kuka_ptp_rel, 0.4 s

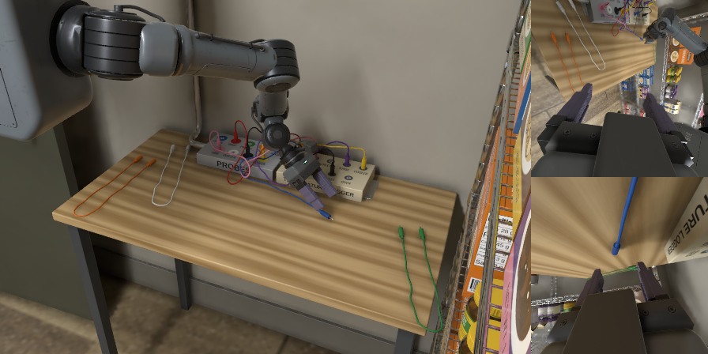R joints 72 36 -120 66 -84 -31 54, 437 -520 58, -12 -73 -67, 99 -17 0, 63. L joints 37 64 -23 136 -74 18 138, 351 145 372, 3 -73 -68, -32 -65 69, 94. Torso joints 568. Base. Camera -647 -811 844, 77 33 -54, 39 -92 0

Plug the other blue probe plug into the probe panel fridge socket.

R: PTP_REL {A1 -2.31, A2 -14.52, A3 -12.99, A4 -24.61, A5 -0.27, A6 23.34, A7 2.89}
L: PTP_REL {A1 -0.12, A2 -0.04, A3 -0.08, A4 -0.05, A5 0.06, A6 -0.15, A7 -0.15}
SET_torso({t1 1.0})
